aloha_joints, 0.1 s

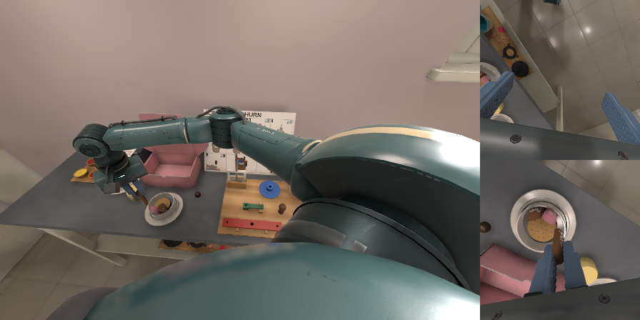R joints 77 10 -83 70 76 -91 65, 521 -18 149, 0 -1 -100, 9 100 -1, 10. L joints 117 63 -82 129 120 -106 71, 300 230 386, 0 0 -100, 0 100 0, 110. Torso joints 470. Base. Head -43 45. Camera 89 -56 581, 52 -49 -70, -69 -73 0
[2.042, 1.095, -1.430, 2.245, 2.103, -1.849, 1.244, 1.00, 1.348, 0.177, -1.443, 1.226, 1.335, -1.585, 1.126, 0.09, 0.470, 0.000, 0.000, 0.000, -0.756, 0.780]

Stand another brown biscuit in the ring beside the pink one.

[2.042, 1.095, -1.430, 2.245, 2.103, -1.849, 1.244, 1.00, 1.314, 0.179, -1.454, 1.216, 1.308, -1.548, 1.126, 0.08, 0.470, 0.000, 0.000, 0.000, -0.755, 0.780]
